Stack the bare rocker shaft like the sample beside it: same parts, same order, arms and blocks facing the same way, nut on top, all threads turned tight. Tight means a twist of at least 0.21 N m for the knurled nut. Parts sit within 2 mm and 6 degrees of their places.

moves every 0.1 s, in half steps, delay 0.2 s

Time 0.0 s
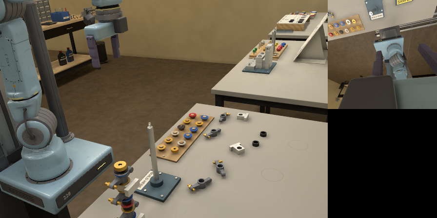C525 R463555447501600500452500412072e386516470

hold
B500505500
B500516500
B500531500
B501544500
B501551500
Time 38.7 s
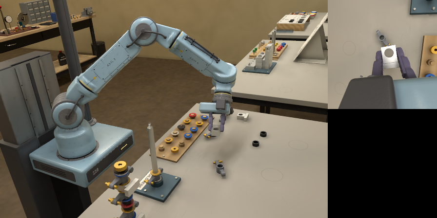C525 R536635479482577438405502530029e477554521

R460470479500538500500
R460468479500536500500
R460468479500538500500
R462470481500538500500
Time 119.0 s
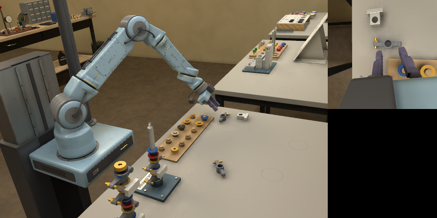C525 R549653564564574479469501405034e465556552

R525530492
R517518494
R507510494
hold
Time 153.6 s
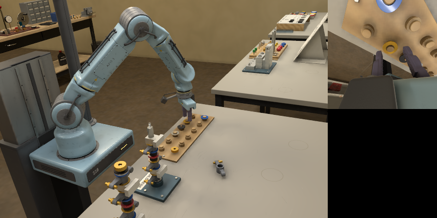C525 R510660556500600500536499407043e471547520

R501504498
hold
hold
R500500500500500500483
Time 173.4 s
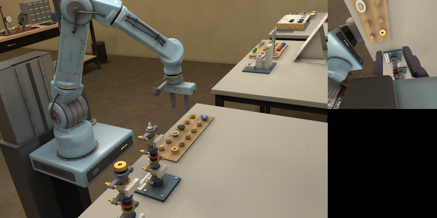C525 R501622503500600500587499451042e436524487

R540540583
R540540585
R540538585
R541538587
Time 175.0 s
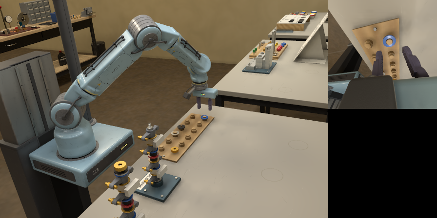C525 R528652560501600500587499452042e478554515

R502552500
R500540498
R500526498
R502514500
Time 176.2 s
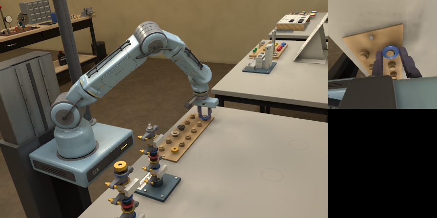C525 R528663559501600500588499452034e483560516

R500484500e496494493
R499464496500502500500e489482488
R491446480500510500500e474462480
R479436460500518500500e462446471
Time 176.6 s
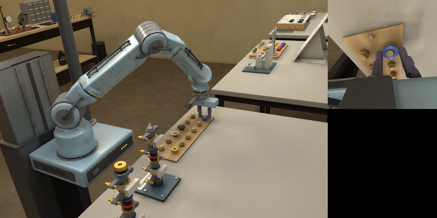C525 R528662559501600500587499452034e482560515

R470438438500524500500e450438459
R462446425500528500500e447440454
R460452417500530502500
R462452415500532502500
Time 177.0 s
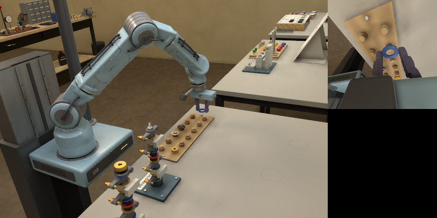C525 R525649551501600500581499441034e474549509

R461454413498534500500
R461454413498534500500
R464454414500534502500
R466454414500534502500
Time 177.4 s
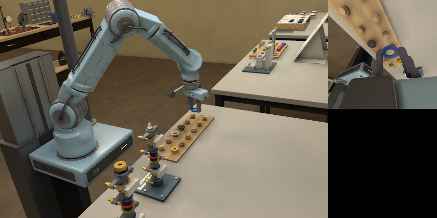C525 R516639532502600500564499423034e461537499

R465454412500536500500
R464454414500536500500
R466452414500536502500
R466452416500534502500
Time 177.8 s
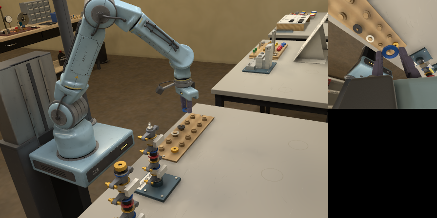C525 R508629513501600500542499409034e446528493

R466450414498536500500
R463452412498536500500
R464454414500534500500
R463454412500534500500
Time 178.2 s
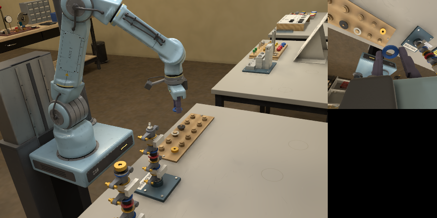C525 R500618494501600500516500401034e432522492

R461456413500532500500
R461460413500530502500
R461472411500528502500
R461486411498528500500
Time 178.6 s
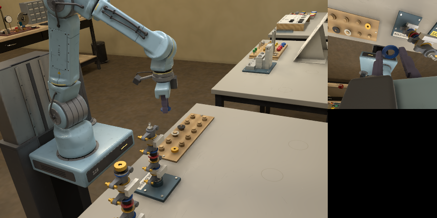C525 R492608475501600500490500401034e421519492

R466504424498522500500
R476514446500514500500
R487512472500508500500
hold
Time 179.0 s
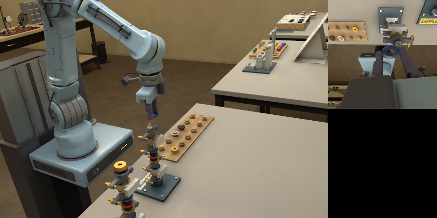C525 R483604457501600499471500404034e418518491

R500500500
hold
hold
hold
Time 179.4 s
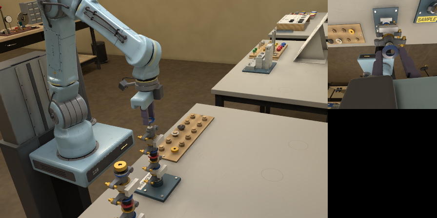C525 R482606454501600499467500406034e418519489

R500514502
R499526502
R500526500
R500518500
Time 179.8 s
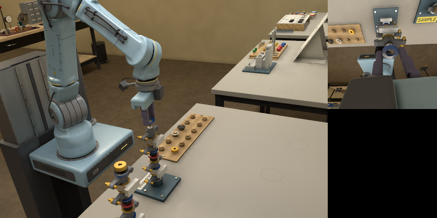C525 R482607454501600499467500405034e419519489

R500514500
R500512500
hold
R500502500
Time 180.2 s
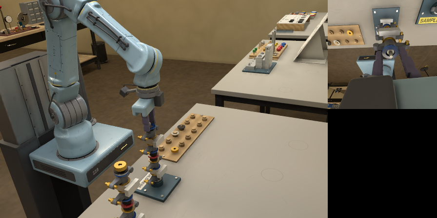C525 R482612454501600499467500405034e420519488

hold
hold
hold
R500502500500500500510
R500502502500500500508
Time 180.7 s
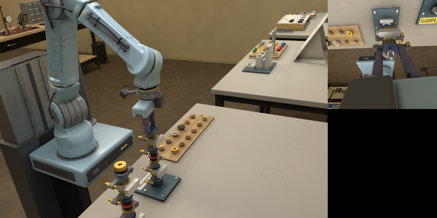C525 R482613454501600499467500405034e420520487

R501500504
R501500504
hold
hold
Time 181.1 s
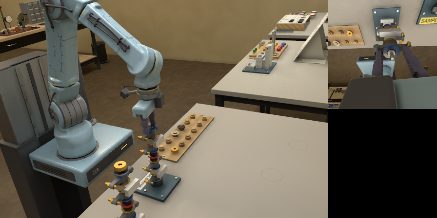C525 R482613454501600499467500405042e421520487

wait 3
R500484500
R500468502
R501456510500496500500
R503454522500492500500
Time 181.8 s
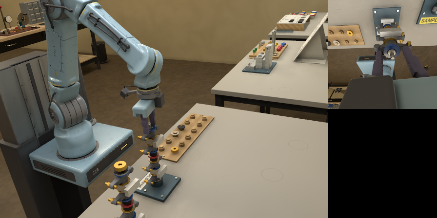C525 R482612454501600499467500405042e420519488

R510468549500490500500
R513490577500484500500
R517516591500480502500
R516534589500480500500
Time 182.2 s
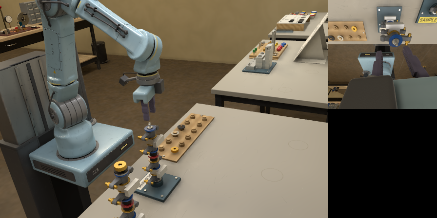C525 R483603460501600499472500404042e416518493

R515548583500478500500
R512556580500476500500
R513562575502476500500
R513564577502476500500
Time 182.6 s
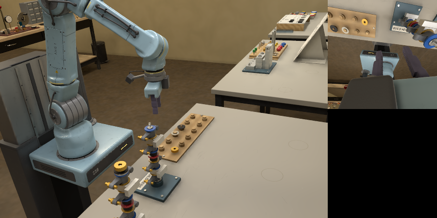C525 R487609479501600499488499401042e418518496

R513562577500478500500
R516562579500476500500
R516560579500476500500
R516556579500478500500
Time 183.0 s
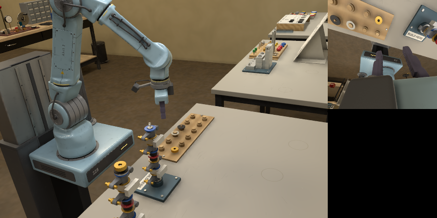C525 R490623496501600500506500400042e427520495

R514556581500478498500
R514558581500478498500e567530514
R513560577502480500500e569534520
R512562571502482500500e569536530
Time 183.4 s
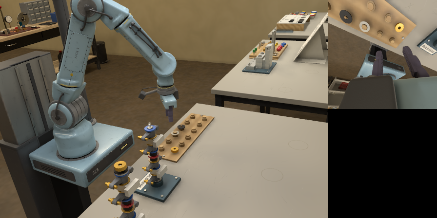C525 R493636514501600499523499403042e441525497

R510554555500490500500e555532531
R507542537500496500500
R502522516
R500506506
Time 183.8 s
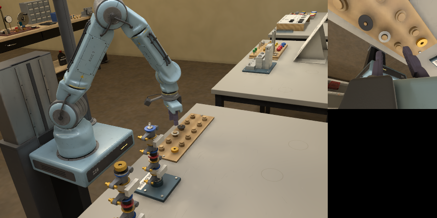C525 R496649529501600500535500406042e455532502

hold
hold
hold
R500500498
hold
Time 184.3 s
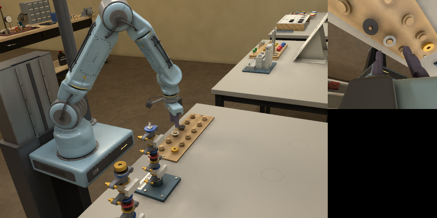C525 R496652531501600500535500406042e458534504

R499500496
R500500498
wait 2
R500524500
R500548500
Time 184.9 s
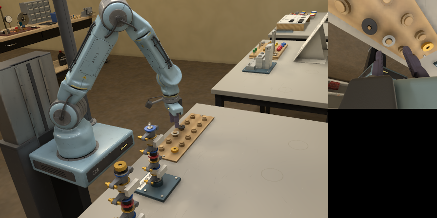C525 R496652531501600500535500406042e458534504

R500552502
R500540500
R500524498
R501512498
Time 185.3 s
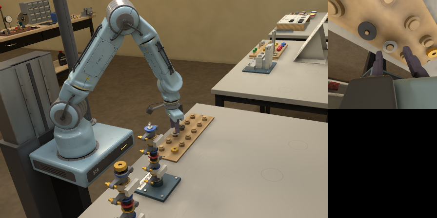C525 R496660531501600500536500407042e463538506

hold
hold
R502500500500500500483
hold
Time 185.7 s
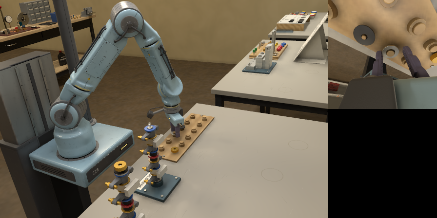C525 R496663530501600500536500407042e466540507

hold
hold
hold
hold
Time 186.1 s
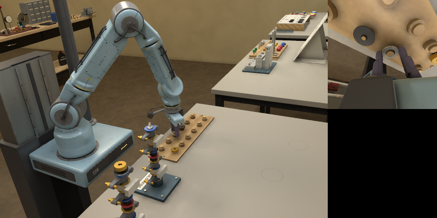C525 R496663530501600500536500407034e466540507

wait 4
R498482500
R500464498
R495442481500502498500
R494428458500506500500
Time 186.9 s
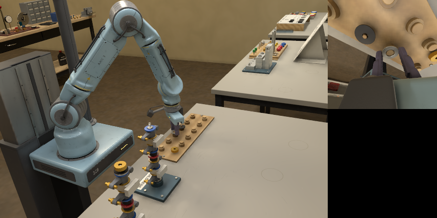C525 R496661530501600500536500407034e465540507

R488428437500512500500
R485432423500518500500
R483434418500522502500
R486434419500524502500
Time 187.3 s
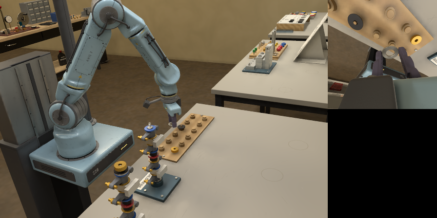C525 R494646520502600500529499404034e452531499

R485432417500526500500
R484432420500526500500
R486432421500526500500
R488432419500526502500
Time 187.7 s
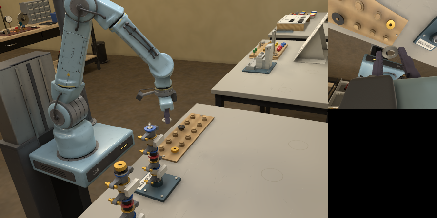C525 R491631502501600500511500401034e435523493

R486432419500526502500
R486434419500526500500
R485438417498526500500
R486444413498524500500
